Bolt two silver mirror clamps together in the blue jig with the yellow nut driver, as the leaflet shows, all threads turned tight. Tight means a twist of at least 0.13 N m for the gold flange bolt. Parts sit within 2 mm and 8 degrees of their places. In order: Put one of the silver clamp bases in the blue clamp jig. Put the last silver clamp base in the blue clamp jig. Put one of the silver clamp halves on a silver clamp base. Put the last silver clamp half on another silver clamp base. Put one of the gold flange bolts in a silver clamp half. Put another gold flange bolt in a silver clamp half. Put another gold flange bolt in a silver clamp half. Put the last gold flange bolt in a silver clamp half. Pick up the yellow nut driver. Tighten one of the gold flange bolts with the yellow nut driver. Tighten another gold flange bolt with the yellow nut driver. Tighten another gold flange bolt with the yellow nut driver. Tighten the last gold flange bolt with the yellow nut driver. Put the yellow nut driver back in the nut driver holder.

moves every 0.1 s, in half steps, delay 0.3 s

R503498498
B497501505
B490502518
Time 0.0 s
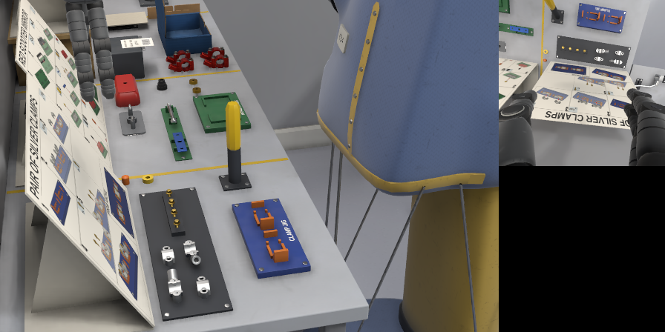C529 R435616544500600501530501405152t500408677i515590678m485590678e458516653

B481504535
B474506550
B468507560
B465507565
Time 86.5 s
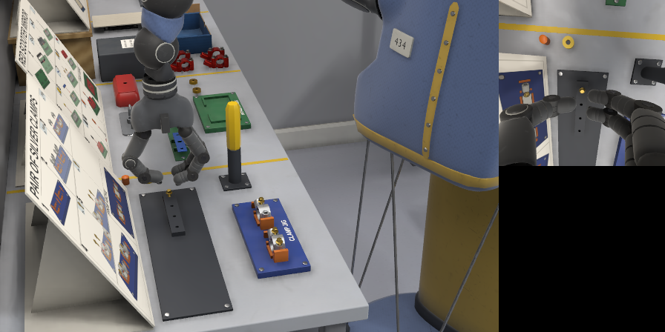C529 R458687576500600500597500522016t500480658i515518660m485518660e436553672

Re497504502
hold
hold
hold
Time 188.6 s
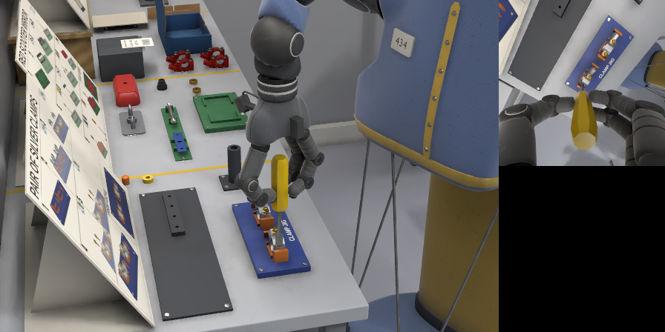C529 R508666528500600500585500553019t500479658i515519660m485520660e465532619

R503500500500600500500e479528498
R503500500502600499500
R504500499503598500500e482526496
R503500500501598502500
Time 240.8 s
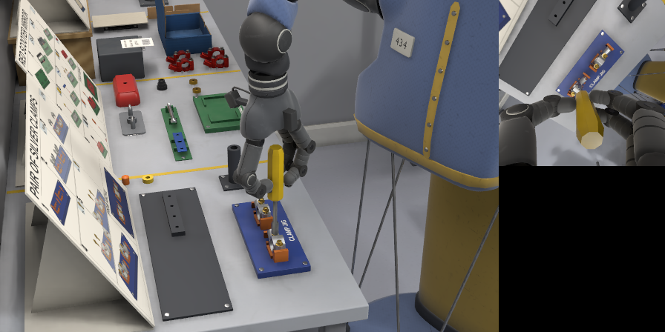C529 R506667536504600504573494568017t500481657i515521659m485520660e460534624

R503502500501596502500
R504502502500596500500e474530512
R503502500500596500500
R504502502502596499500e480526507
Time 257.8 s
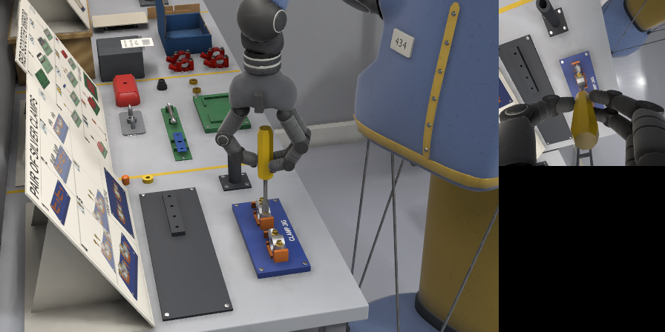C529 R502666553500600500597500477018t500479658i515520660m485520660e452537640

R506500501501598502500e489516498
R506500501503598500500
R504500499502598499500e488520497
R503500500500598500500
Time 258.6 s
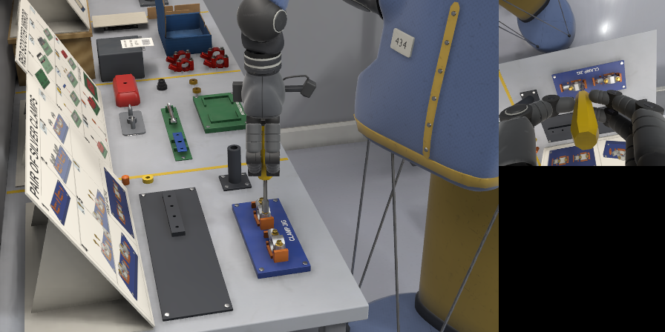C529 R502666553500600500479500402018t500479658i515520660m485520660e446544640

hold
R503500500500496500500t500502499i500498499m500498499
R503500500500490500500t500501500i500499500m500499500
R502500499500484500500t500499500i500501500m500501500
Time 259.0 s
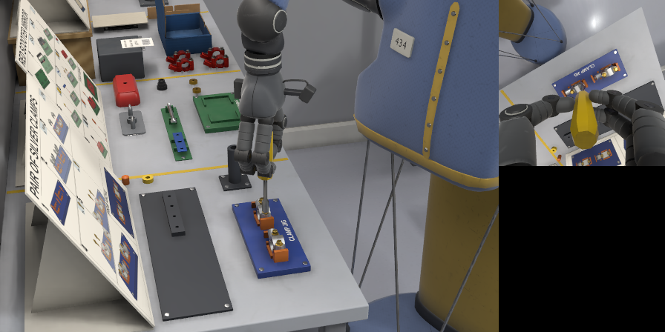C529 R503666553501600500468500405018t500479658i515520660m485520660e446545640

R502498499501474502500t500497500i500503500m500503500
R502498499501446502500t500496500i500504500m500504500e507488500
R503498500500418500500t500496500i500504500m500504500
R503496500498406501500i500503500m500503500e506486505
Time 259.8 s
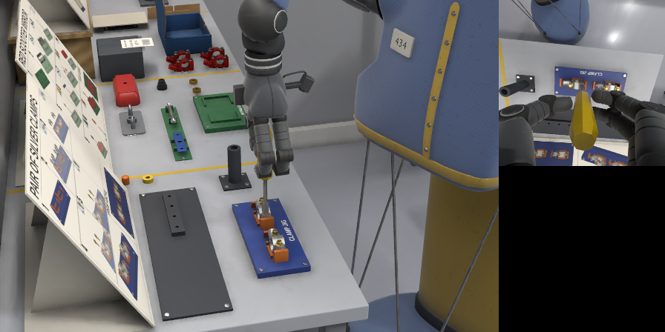C529 R502666553500600500542500409029t500474658i515525660m485525660e448541640

R502496499500404500500
R503498498498404501500e510486503
R503498498498406501500
R502496499500406500500e510486503
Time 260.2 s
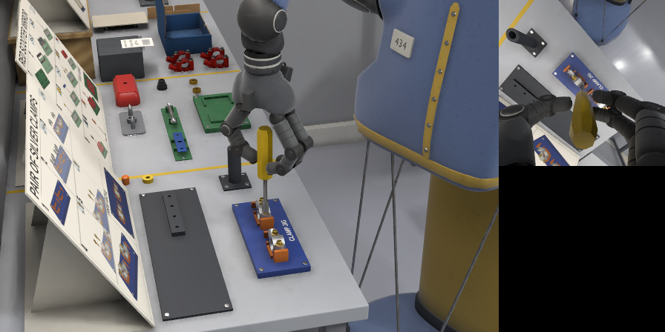C529 R502666553500600501587500451029t500473658i515525660m485525660e450539640

R502498499500406500500
R503498498498404501500e508486501
R503498498498404501500
R504496499500406500500e511486502
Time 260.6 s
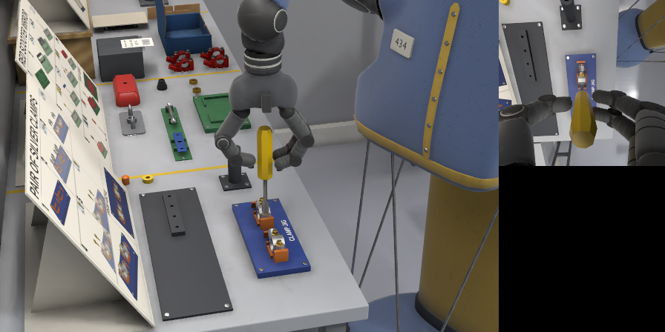C529 R502666552500600501598500520029t500473658i515525660m485525660e453535640

R504498499500406500500
R503498500498404501500e511486502
R503498500498404501500
R504498499500406500500e511486502
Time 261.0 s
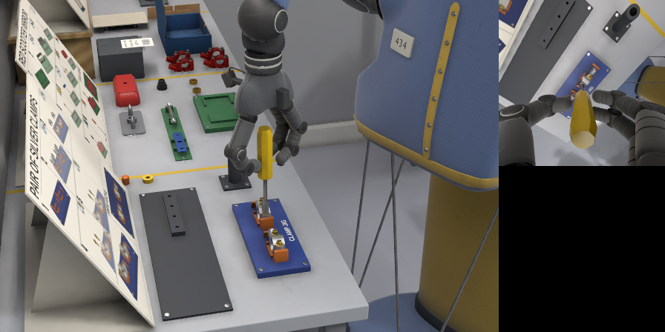C529 R502666552500600500554500584029t500473658i515525660m485525660e456531640

R504498499500406500500
R504496499500404500500e511486502
R503498500500404500500
R503498500497406500500e512486503
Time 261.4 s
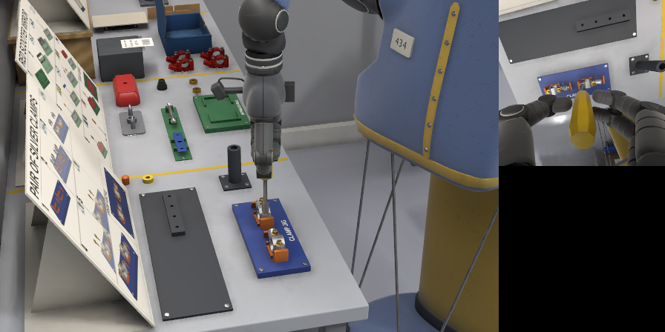C529 R503666552500600500495500600029t500473658i515525660m485525660e458529640

R504498499497406500500
R504496502500406500500t500502501i500498500m500498500
R504498502500404500500t500506501i500495500m500495500e514486499
R503498500498404501500
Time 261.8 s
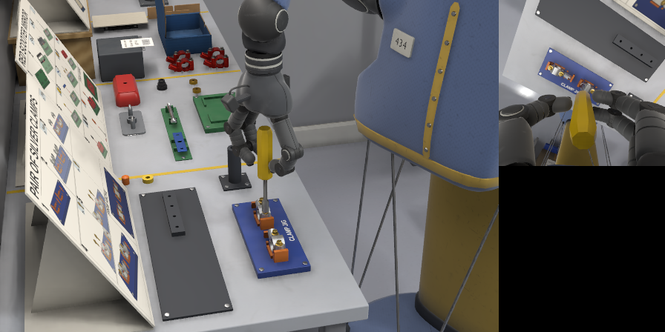C529 R503666552500600499424501566029t500473658i515525660m485525660e462524640

R503498500498424501500t500504500i500495500m500495500
R503498500500464500500t500498500i500499500m500499500
R502498499500500500500t500499498i500499499m500499499
R502498499500526500500t500502498i500498499m500498499
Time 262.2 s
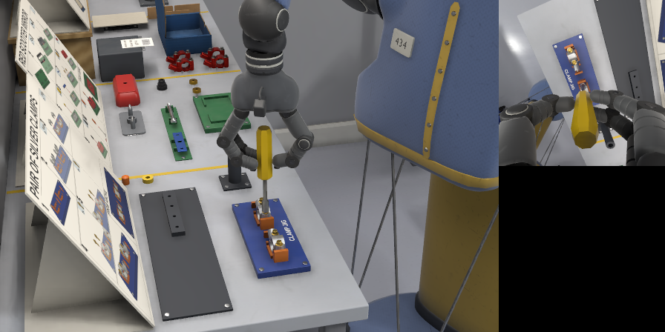C529 R503666553500600500400500505020t500478659i515521660m485521660e466521640

R502498499500550500500t500504497m500498498e491510501
R502498499500576500500i500498499m500498499
R503498498500592500500t500504499i500497499m500496499e483518500
R503498498502598499500
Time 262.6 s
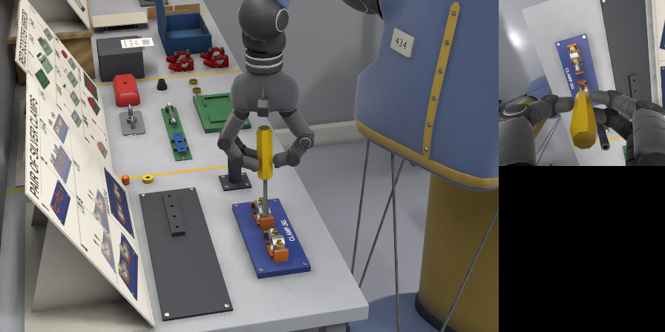C529 R503666552500600500402500521020t500478658i515520660m485520660e465522640

R503498498502600499500e483518497
R502498499501600502500t500504499i500496499
R503498500501598502500
R503500500500598500500e481522501
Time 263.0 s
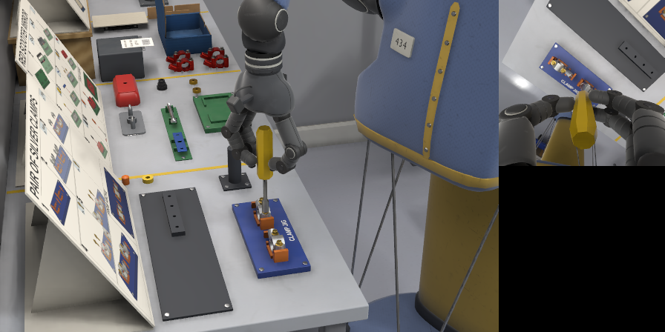C529 R503666552500600500432501574019t500478658i515520660m485520660e462525640

R500500500500600500500
R500498500502600499500e484518502
R502498499502600499500
R503500500500598500500e486518501
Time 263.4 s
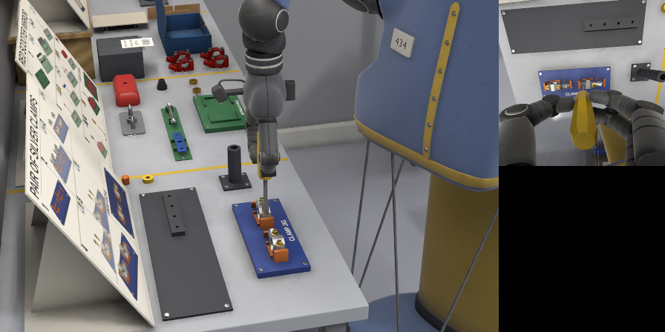C529 R502666552500600500500500600019t500479658i515520660m485520660e459528640

R503500500501596502500
R503498500501594502500
R503500500500594500500e484520502
R503500500500596500500
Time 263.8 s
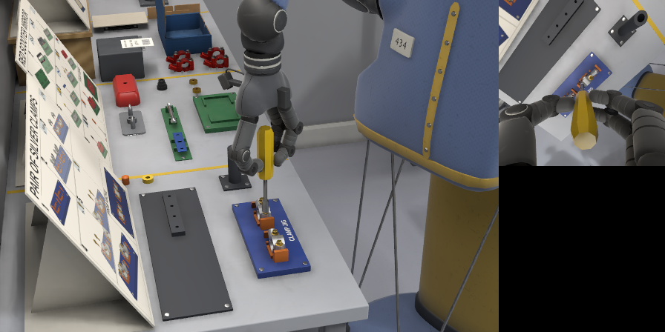C529 R502666552500600500567500574018t500479658i515520660m485520660e456531641

R503498500502596499500e486518501
R503500500502594499500
R503500500500594500500e486518501
R503498500501594502500
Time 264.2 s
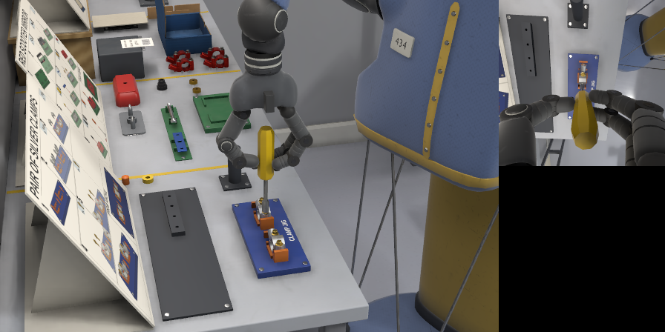C529 R502666553500600500600500503018t500479658i515520660m485520660e452536640

R504498502503594500500e487518499
R506500501502596499500
R503500500500596500500e487518502
R503500500500594500500
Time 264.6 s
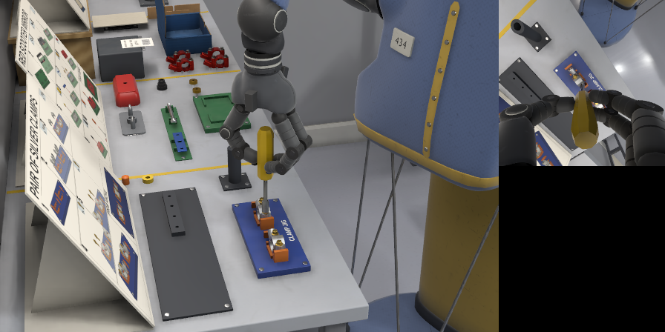C529 R502666553500600500578500438018t500479658i515519660m485520660e450539640

R504500499500594500500e490516500
R504500499503596500500
R504500499503596500500e489518498
R504500499500580500500
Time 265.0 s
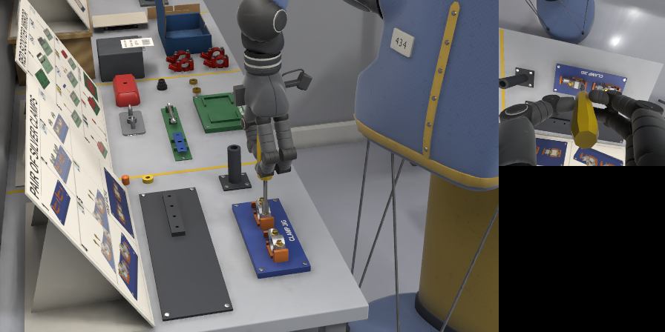C529 R502666553500600500527500404018t500479658i515519660m485520660e448542640

R503500500500542500500
R503500500500512500500
hold
hold
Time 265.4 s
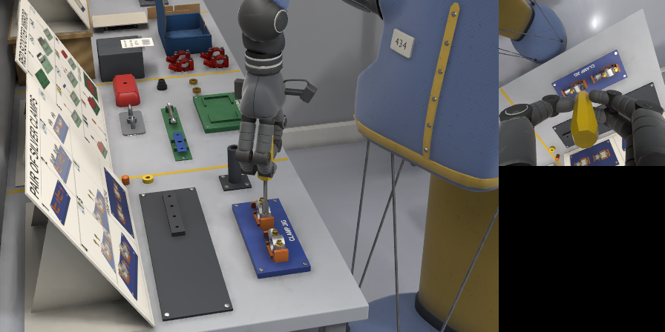C529 R503666553500600500465500406018t500479658i515519660m485520660e446545640

R503500500500494500500t500502500i500497499m500497499
R503500500500490500500t500501500i500499500m500499500
R501500502500484500500t500499500i500501500m500501500
R503500500501474502500t500497500i500503500m500503500
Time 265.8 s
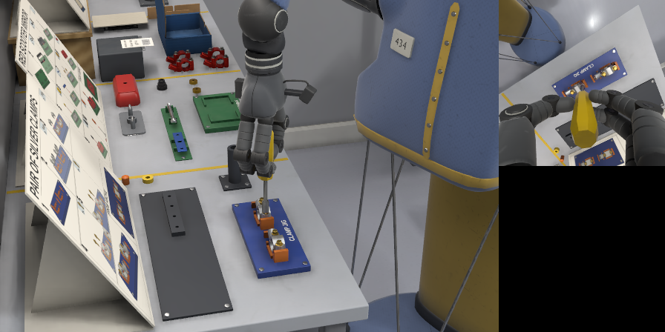C529 R503666553500600500464500407018t500479658i515519660m485520660e446545640

R502498499500446500500t500496500i500504500m500504500e506490501
R500498500500416500500t500496500i500504500m500505500
R501496502498404501500i500504500e506486505
R503496500498402501500
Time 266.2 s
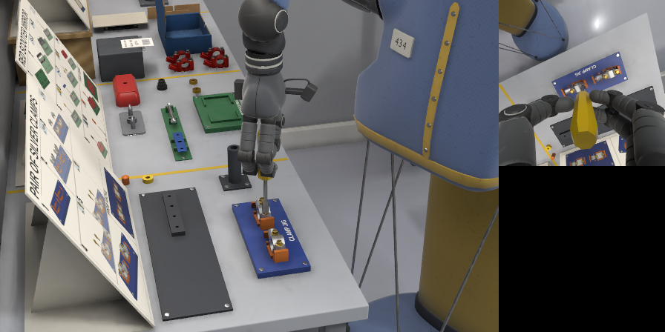C529 R503666553500600500487500401024t500476658i515522660m485522660e447544640

R500496500500402500500e510486503
R500500500500402500500
R502498499500402500500e510486503
R502496499498404501500
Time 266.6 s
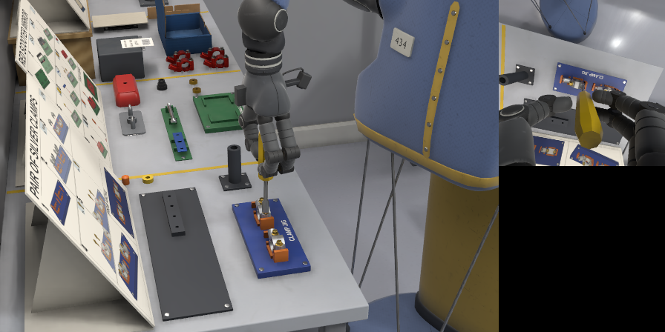C529 R502666553500600500556500417030t500474658i515525660m485526660e449541640

R500496497498404501500e511486502
R502498499500402500500
R503498498500402500500e510486500
R503498498498404501500
